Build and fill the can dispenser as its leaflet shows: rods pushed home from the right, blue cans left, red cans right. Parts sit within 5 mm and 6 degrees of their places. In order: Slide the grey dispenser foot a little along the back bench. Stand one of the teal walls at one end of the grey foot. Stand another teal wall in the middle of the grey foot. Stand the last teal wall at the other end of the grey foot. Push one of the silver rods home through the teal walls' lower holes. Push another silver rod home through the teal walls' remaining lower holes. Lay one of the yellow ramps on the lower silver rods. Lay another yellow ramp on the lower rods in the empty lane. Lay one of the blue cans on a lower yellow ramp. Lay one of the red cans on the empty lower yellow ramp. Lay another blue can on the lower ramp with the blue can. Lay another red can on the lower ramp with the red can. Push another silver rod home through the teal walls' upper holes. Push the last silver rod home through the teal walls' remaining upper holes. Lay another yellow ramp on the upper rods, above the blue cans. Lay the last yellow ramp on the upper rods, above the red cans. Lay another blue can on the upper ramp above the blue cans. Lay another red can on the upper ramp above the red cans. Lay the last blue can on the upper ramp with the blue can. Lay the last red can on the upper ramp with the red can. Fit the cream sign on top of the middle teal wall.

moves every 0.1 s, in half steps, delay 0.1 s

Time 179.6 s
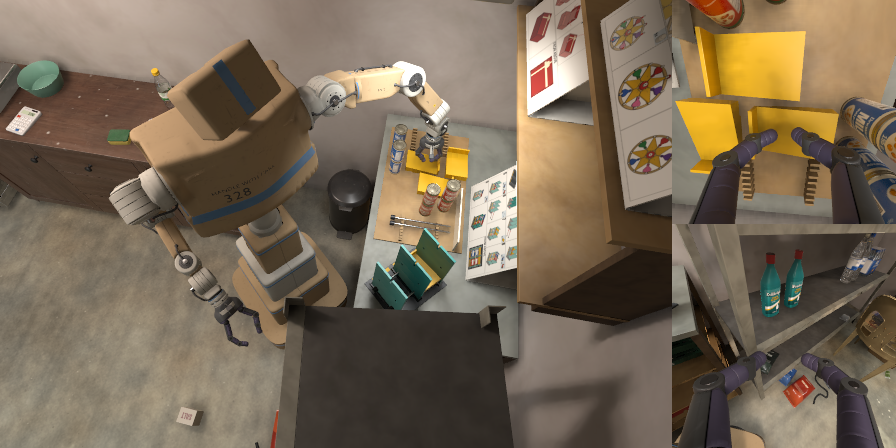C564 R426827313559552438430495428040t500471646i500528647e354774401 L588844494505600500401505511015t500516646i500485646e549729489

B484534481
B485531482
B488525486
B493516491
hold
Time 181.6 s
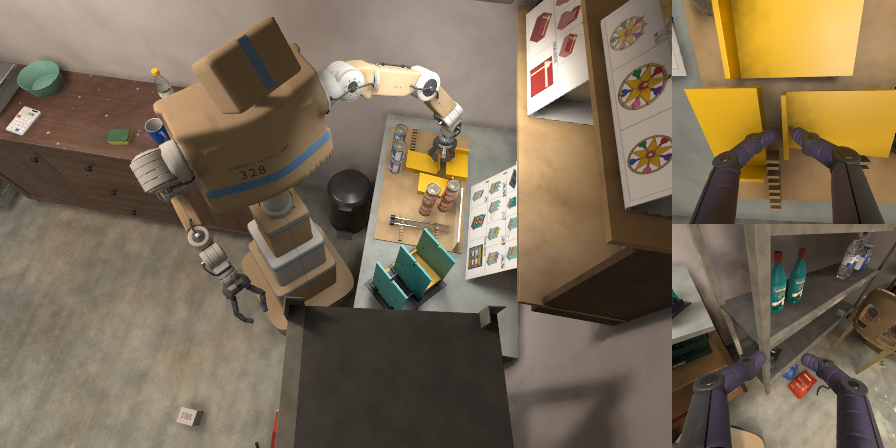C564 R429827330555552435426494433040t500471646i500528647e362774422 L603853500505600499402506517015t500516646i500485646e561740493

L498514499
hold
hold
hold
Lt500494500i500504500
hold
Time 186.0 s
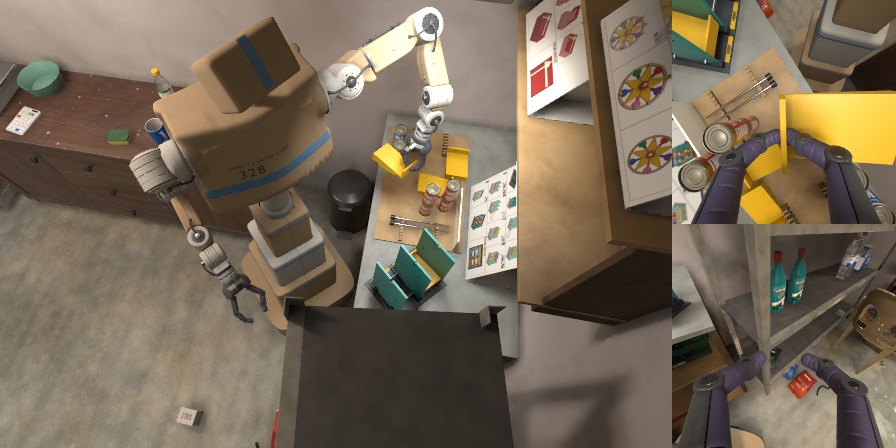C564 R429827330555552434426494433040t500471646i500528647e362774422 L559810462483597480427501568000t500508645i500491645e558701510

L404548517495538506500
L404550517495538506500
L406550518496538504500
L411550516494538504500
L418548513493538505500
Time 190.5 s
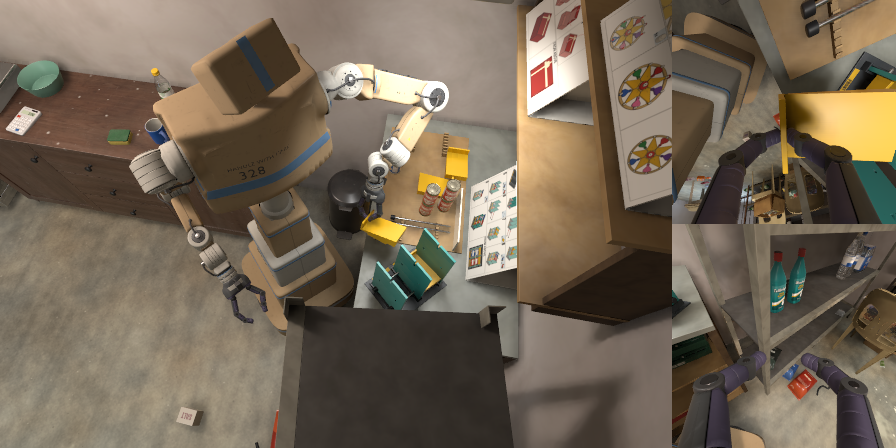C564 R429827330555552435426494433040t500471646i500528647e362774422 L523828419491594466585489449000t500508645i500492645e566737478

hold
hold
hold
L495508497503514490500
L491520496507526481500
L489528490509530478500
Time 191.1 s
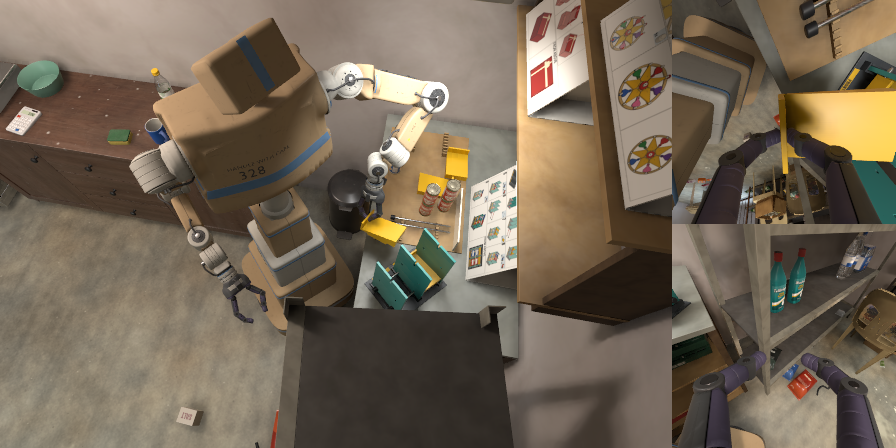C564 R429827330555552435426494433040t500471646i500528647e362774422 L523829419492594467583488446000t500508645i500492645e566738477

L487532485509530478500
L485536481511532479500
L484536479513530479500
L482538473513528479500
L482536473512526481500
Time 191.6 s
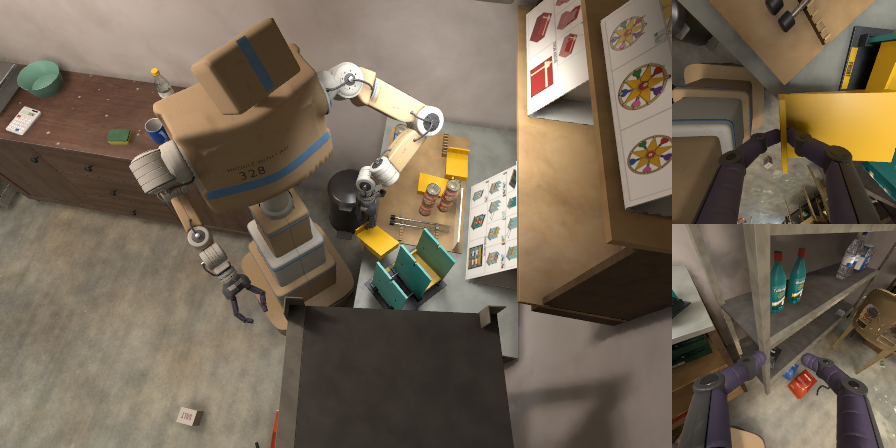C564 R429827330555552435426494433040t500471646i500528647e362774422 L520838415502597477561480423000t500508645i500492645e562747460

L486526479509520487500
L491516487506512492500
L496508496504506496500
hold
hold
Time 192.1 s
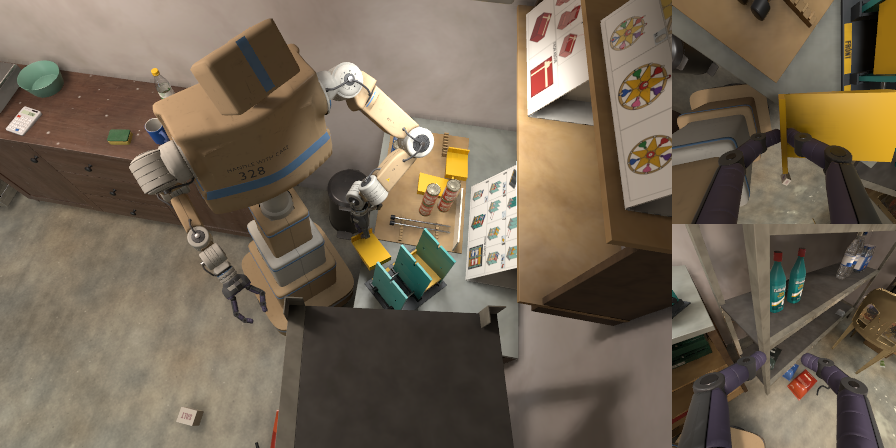C564 R429827330555552435426494433040t500471646i500528647e362774422 L518845410509598484546481413000t500508645i500492645e556753447

L497496501
hold
hold
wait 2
L499498502
L501500503
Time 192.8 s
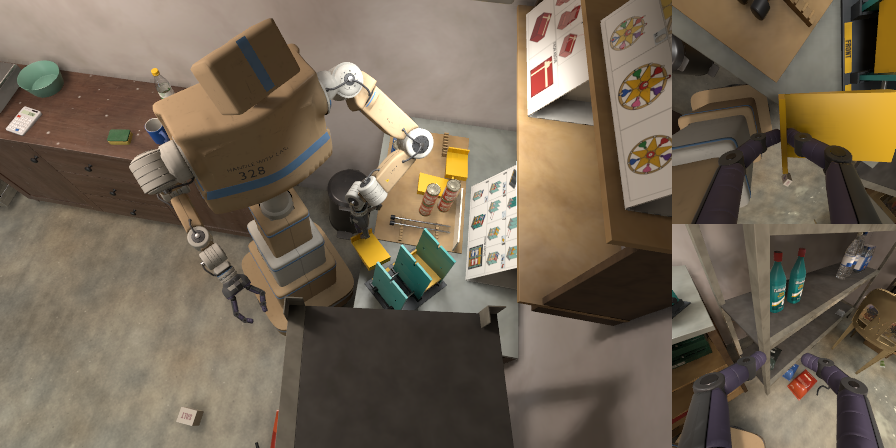C564 R429827330555552435426494433040t500471646i500528647e362774422 L517845410509598484546481413000t500508645i500492645e555753447

hold
hold
hold
L503498495497500501500
L506498487
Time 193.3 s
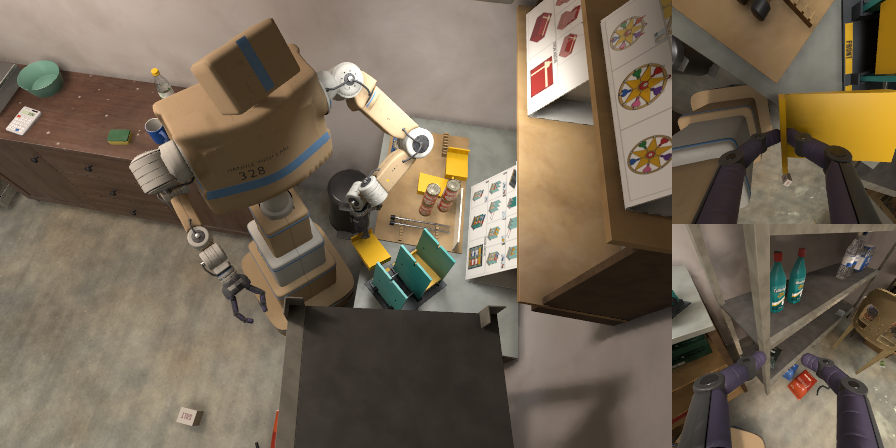C564 R429827330555552435426494433040t500471646i500528647e362774422 L518846410509598484546481413000t500508645i500492645e555753447

L511498483
L513496484
L512496490
L511496496t500472482i500537475
L510498494
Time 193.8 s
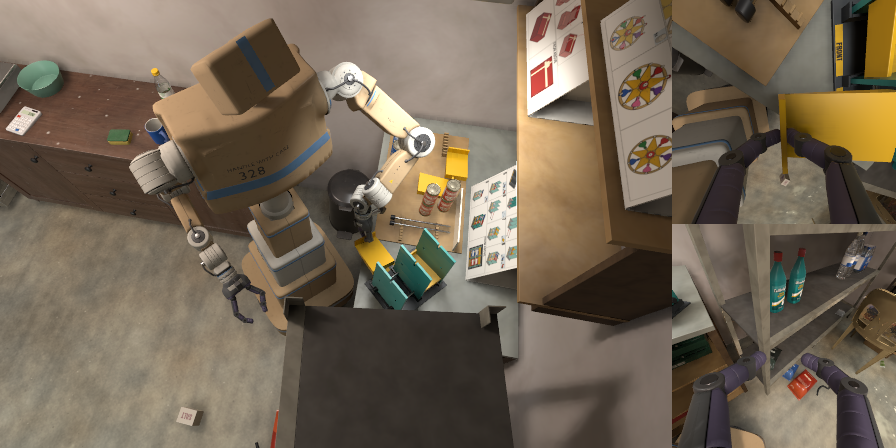C564 R429827330555552435426494433040t500471646i500528647e362774422 L521846407509598483546481414000t500508645i500491645e556752447

L508498488498498499500
L504496479498492499500
L501496471500488500500
L501496462500486500500
L505496458500486500500
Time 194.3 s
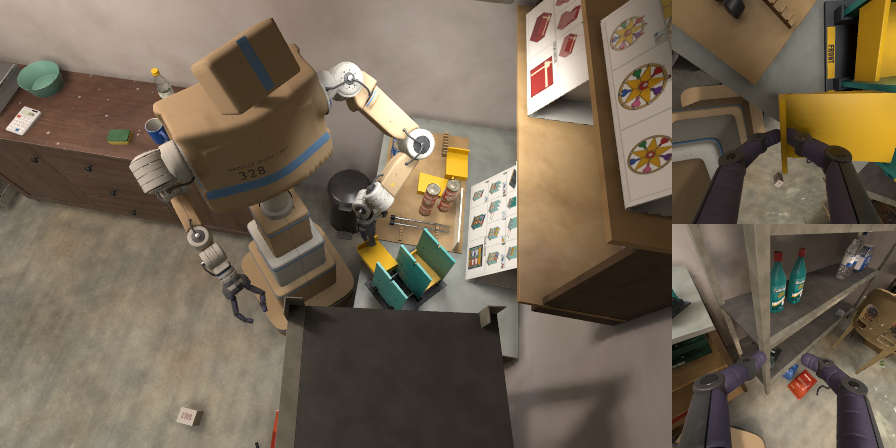C564 R429827330555552435426494433040t500471646i500528647e362774422 L523846401510598483552481417000t500508645i500491645e556751445

L518498451498488499500
L530498441498492499500e488488461
L542500434
L550500427
L550500431
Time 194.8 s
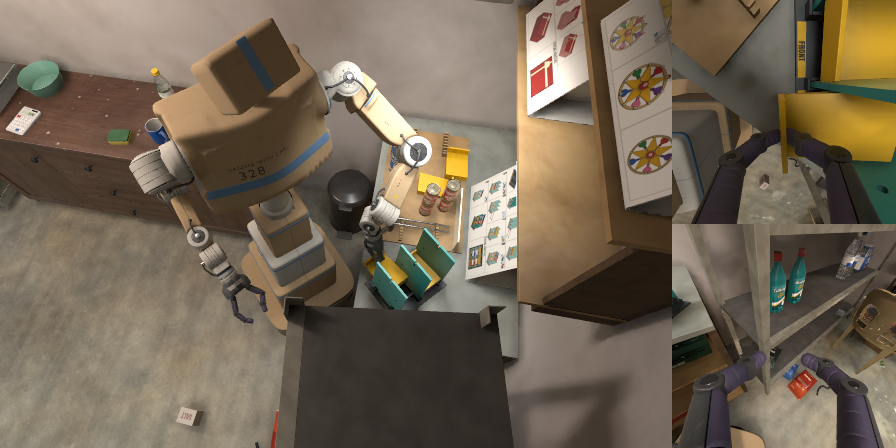C564 R429827330555552435426494433040t500471646i500528647e362774422 L531846386511598484558481421000t500508645i500491645e552750436

L544500439
L529508461
L513514482
L501518498
L496516503
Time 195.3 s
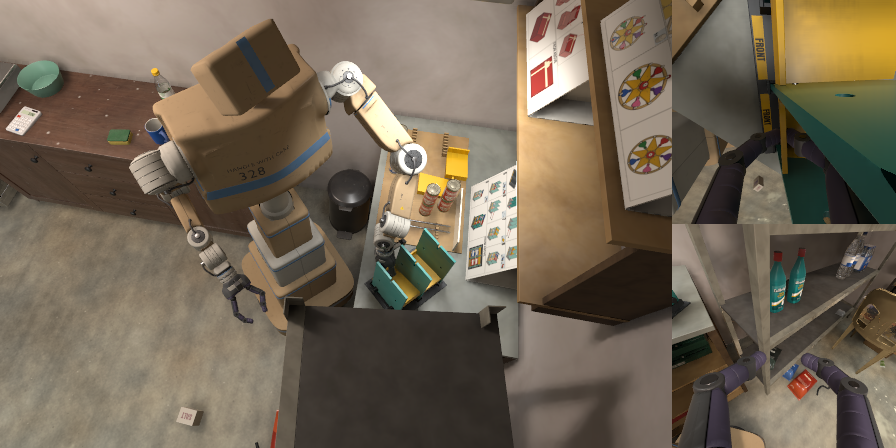C564 R429827330555552435426494433040t500471646i500528647e362774422 L539849374511598484558481421000t500508645i500491645e548749428

L498508504
hold
L498498504
hold
hold
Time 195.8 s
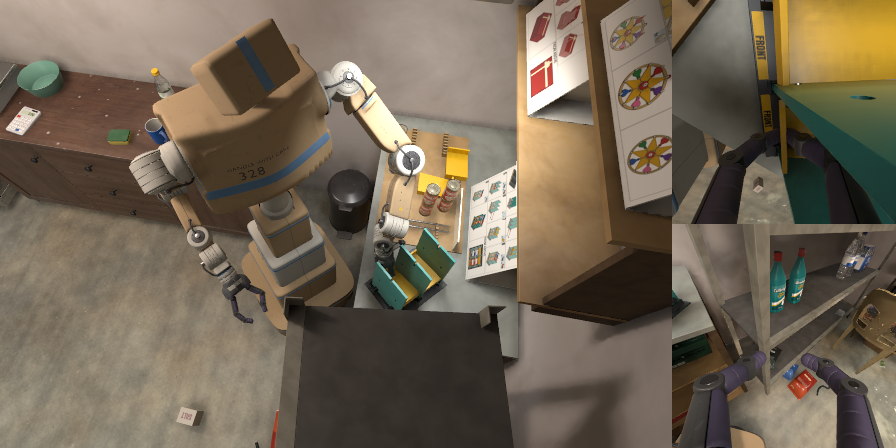C564 R429827330555552435426494433040t500471646i500528647e362774422 L539851375511598483558480421000t500508645i500491645e547750428

Lt500482490i500524487
Lt500497499i500505499
Lt500502500i500499500
Lt500503500i500497500
Lt500508500i500492500
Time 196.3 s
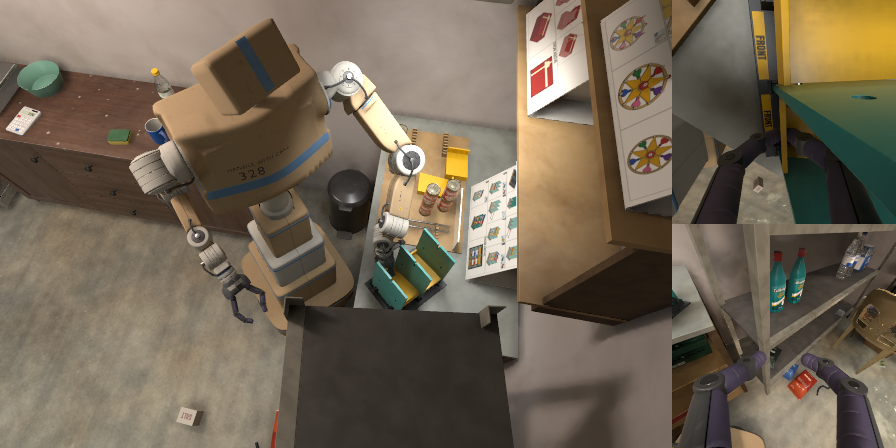C564 R429827330555552435426494433040t500471646i500528647e362774422 L539851375511598483558480421004t500510646i500490646e547750428

Lt500522500i500477500
Lt500532499i500472501
Lt500522500
Lt500509500i500489500
hold
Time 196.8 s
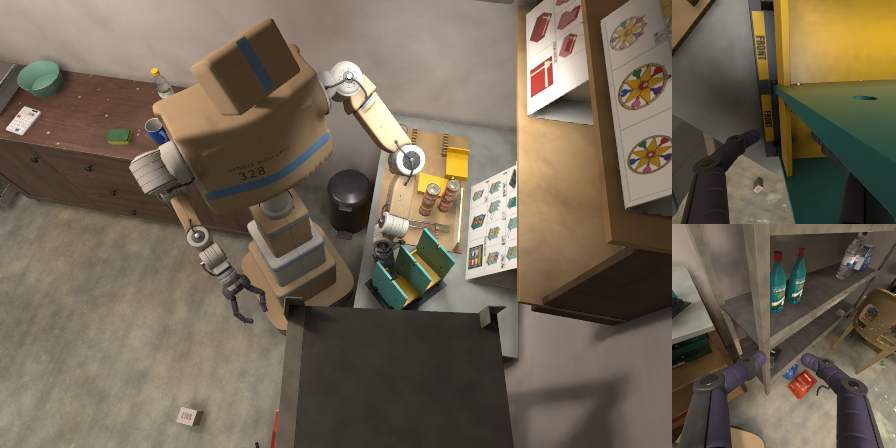C564 R429827330555552435426494433040t500471646i500528647e362774422 L539851375511598483558480421062t500541646i500462647e547750428

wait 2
L498488504
L495466506
L487452516496498503500
L475456532488496510500
L463472551479492514500
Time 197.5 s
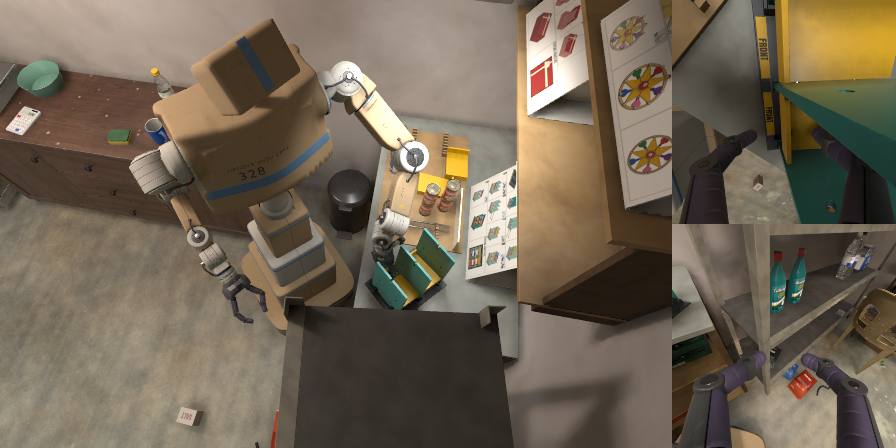C564 R429827330555552435426494433040t500471646i500528647e362774422 L537846376511598482558479421064t500541646i500460646e550748430

L455490572475490514500
L455504589477486511500
L462518599483482503500
L471526606490482493500
L481530605501482485500
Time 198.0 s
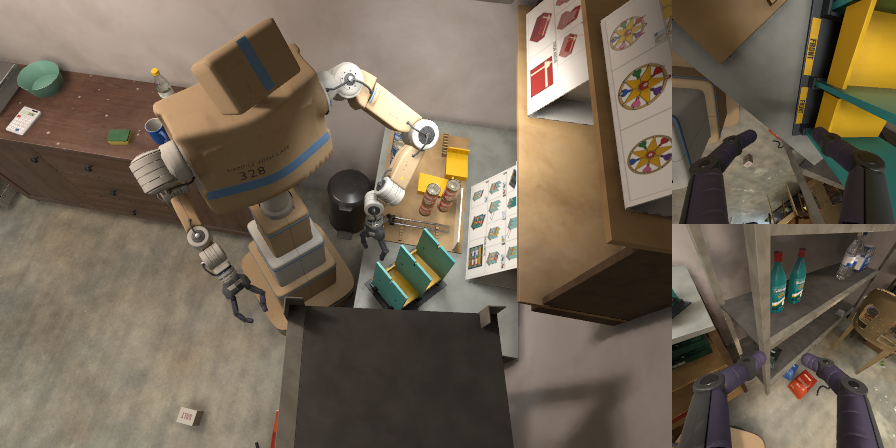C564 R429827330555552435426494433040t500471646i500528647e362774422 L527844394506594466568471433064t500541646i500460646e559751455

L490532605507482481500
L494530606513482479500
L500526607517482479500
L502522608521482479500
L506516604523484480500
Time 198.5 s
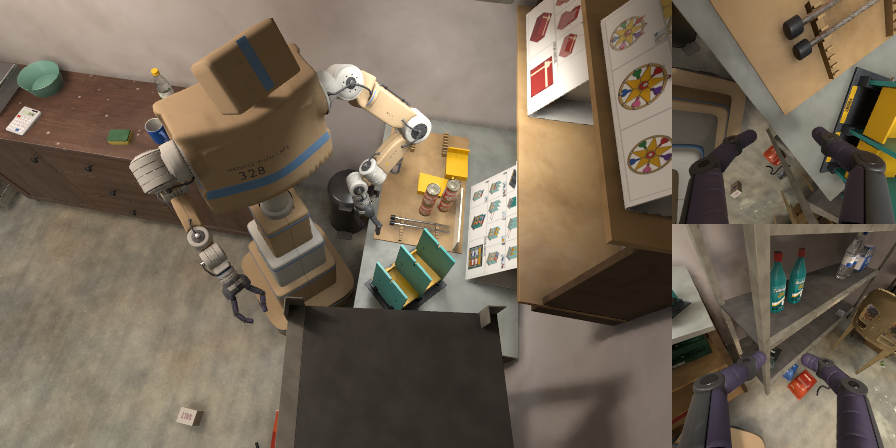C564 R429827330555552435426494433040t500471646i500528647e362774422 L526852422526593475573465441064t500541646i500460646e556757466

L508510605526484484500
L511506604529486487500
L510502597527488491500
L510498579523492494500
L506496559518494496500
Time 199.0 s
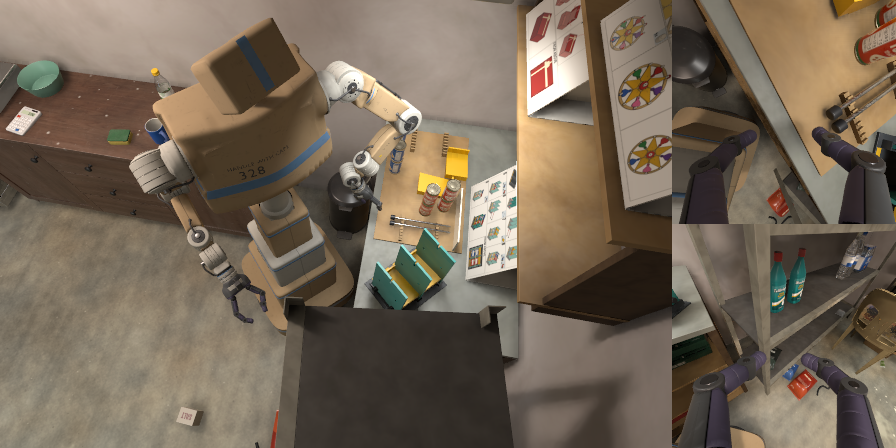C564 R429827330555552435426494433040t500471646i500528647e362774422 L529855450539592501576469443064t500541646i500460646e550761481

L504496538511496496500
L502496519505498498500
L500498504
L498498499501500498500
hold
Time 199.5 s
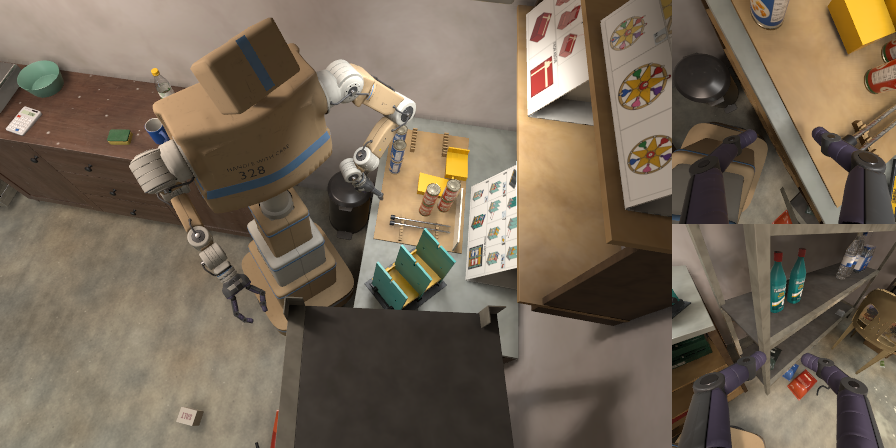C564 R429827330555552435426494433040t500471646i500528647e362774422 L530855459541591511577472443064t500541646i500460646e546762488

hold
hold
hold
L496498498
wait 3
B502495497
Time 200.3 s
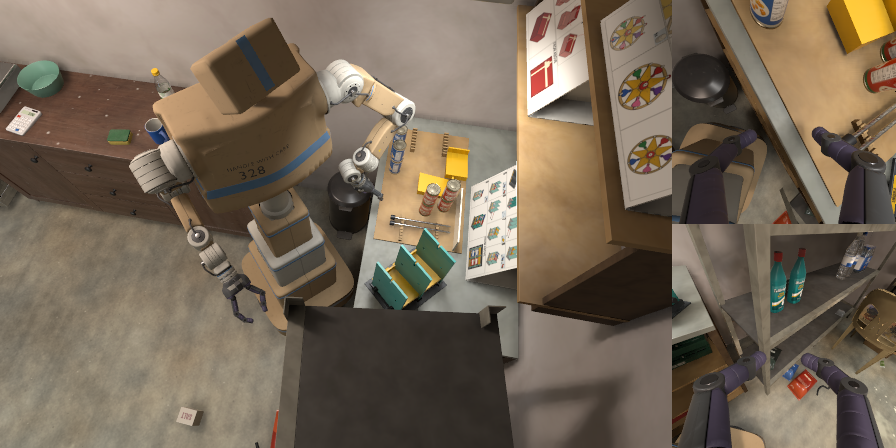C564 R429827330555552435426494433040t500471646i500528647e362774422 L530855459541590511577472443064t500541646i500460646e546762488

B508485492
B514473485
B519462479
L496496491 B524453474
B527447471
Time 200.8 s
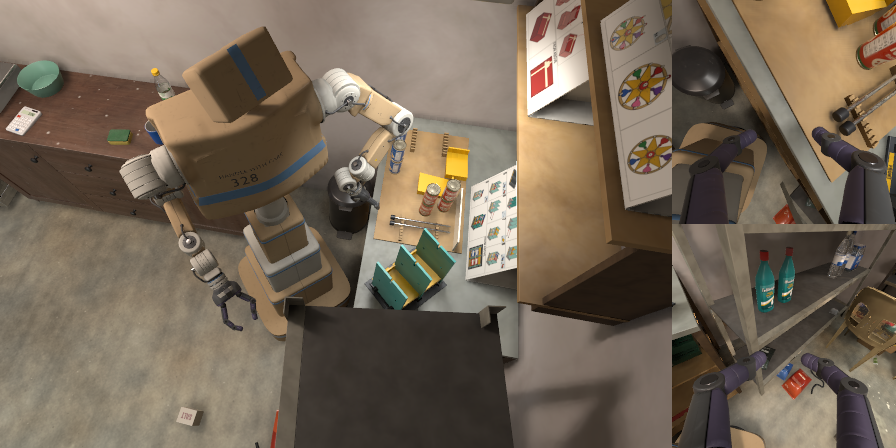C564 R419826321552552432423494436040t500471646i500528647e355774415 L525855445542591509575472440064t500541646i500460646e542763474

B527445470
B527445470
B526449472
B523455475
B518464480
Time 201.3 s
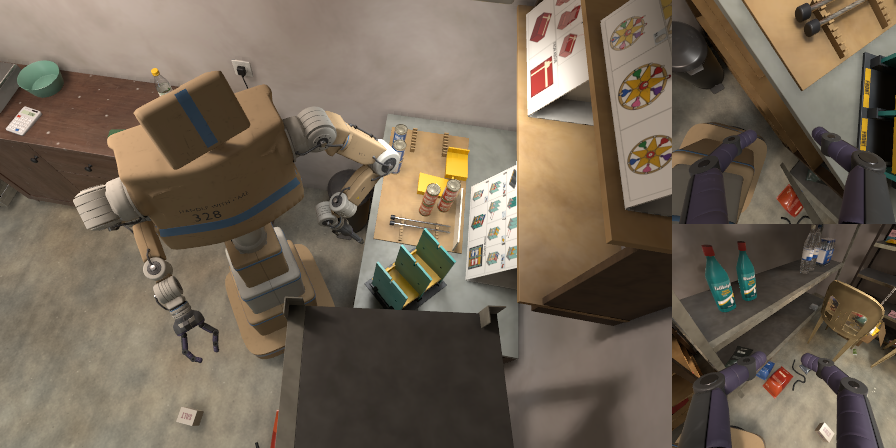C564 R390827296545552427417494445040t500471646i500528647e337774398 L509855409542590505568472432064t500541646i500460646e529763436

B512476486
B506489494
hold
hold
hold
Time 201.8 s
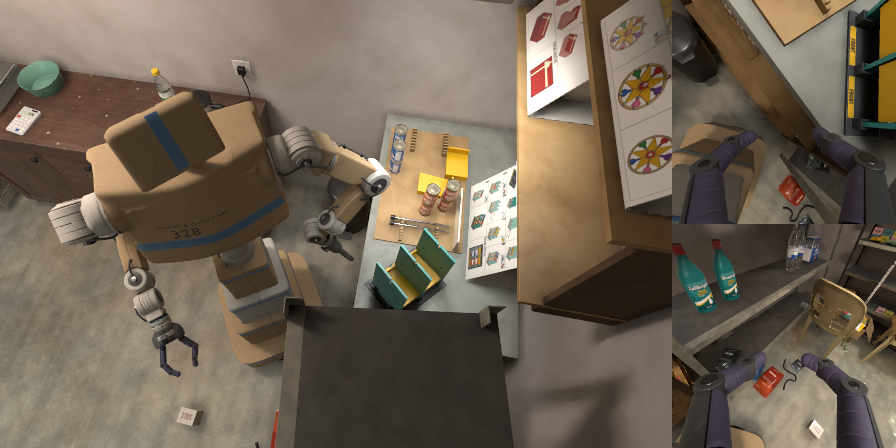C564 R378827288542552425415494448040t500471646i500528647e330774392 L501855396543590503565472430064t500541646i500460646e523762421

hold
hold
hold
hold
hold
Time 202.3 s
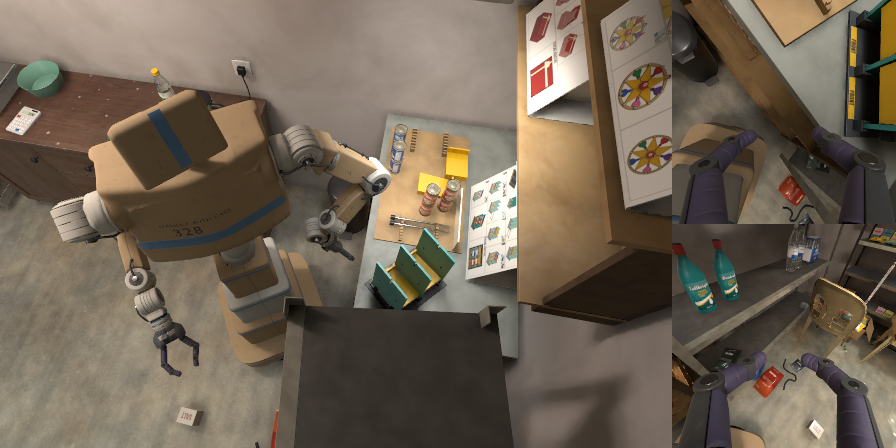C564 R378827288542552425415494448040t500471646i500528647e329774391 L501855396543590503565472430064t500541646i500460646e522763422

L506496523505498498500
L515494546513496496500
L523490570521494493500
L529488584526494493500
L533488595527494491500
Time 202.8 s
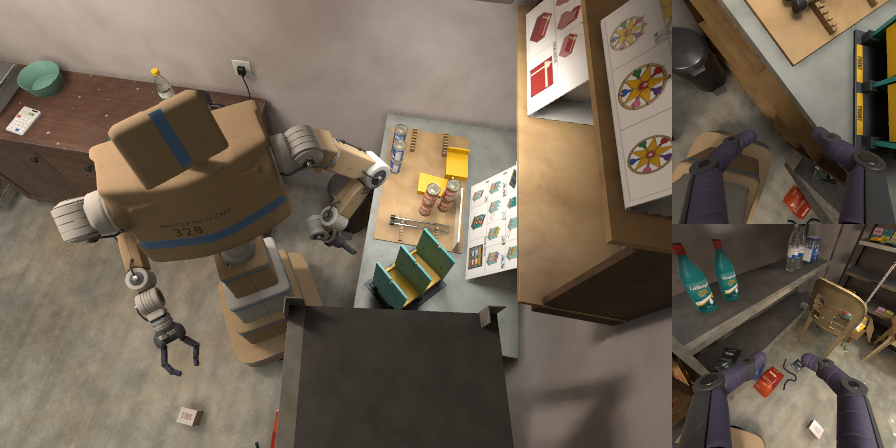C564 R378827288542552425415494448040t500471646i500528647e330774391 L505854404544589512566477429064t500541646i500460646e520762430

L534488598530494490500
L534490598530496488500
L534492598530496488500
L535494596527498487500
L536498598528498485500
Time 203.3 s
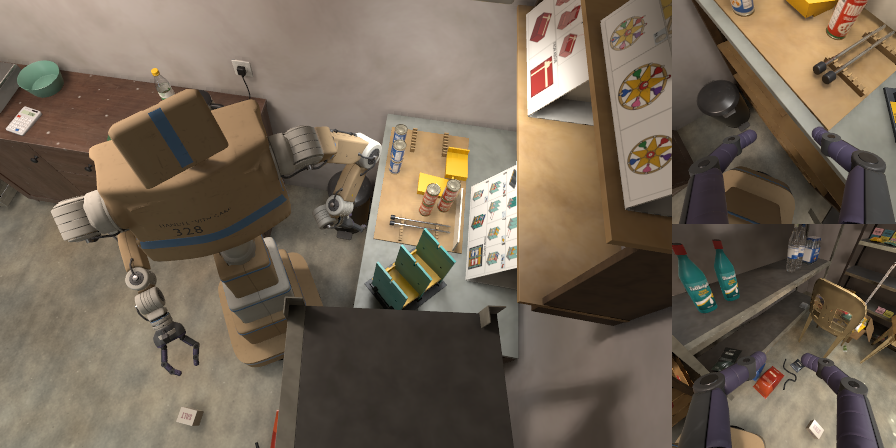C564 R378827288542552425415494448040t500471646i500528647e330774391 L514852430550579536568490428064t500541646i500460646e515759444

L539498596526498484500
L538498598525496481500
L540494594524496479500
L538490584525496477500
L539480578528494476500
